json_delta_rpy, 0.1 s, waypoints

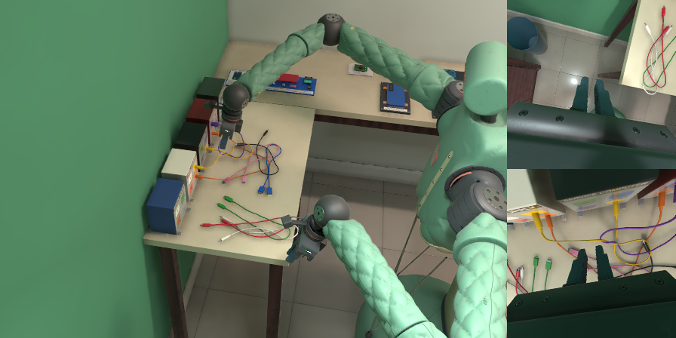R 847 -134 125, 22 1 -98, 3 -100 -1, 16. L 555 377 199, 43 -1 -90, -2 -100 0, 12. Base. Camera 520 1299 1366, 11 -72 -68, -99 -16 1

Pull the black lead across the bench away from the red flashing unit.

{"right": {"position": {"x": -47.4, "y": -82.8, "z": -16.8}, "rotation": {"roll": -0.1, "pitch": 1.5, "yaw": 1.5}}, "left": {"position": {"x": 0.6, "y": 0.7, "z": -0.7}, "rotation": {"roll": 0.0, "pitch": -0.2, "yaw": 0.3}}}
